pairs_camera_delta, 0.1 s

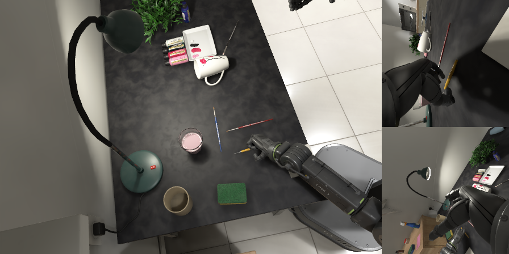R 304 -320 709, -45 84 -29, -77 -21 60, 81, tips 13 -10 103, 18 89 104, 3 90 105, -11 90 102, -24 88 86. L 217 86 1002, -45 46 77, 25 89 -38, 15, tips 14 -20 90, 14 -59 91, 5 -37 63, -8 -34 55, -18 -33 50. Camera 1735, -14 -39 -91

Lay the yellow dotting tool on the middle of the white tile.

R: position x=+0 y=+0 z=+0 | L: position x=+0 y=+0 z=+2 grip=+1 thumb thumb_x=+0 thumb_y=+0 thumb_z=+0 index index_x=-1 index_y=+0 index_z=+0 middle middle_x=+0 middle_y=+0 middle_z=+0 ring ring_x=+0 ring_y=+0 ring_z=+0 little little_x=+0 little_y=+0 little_z=+0
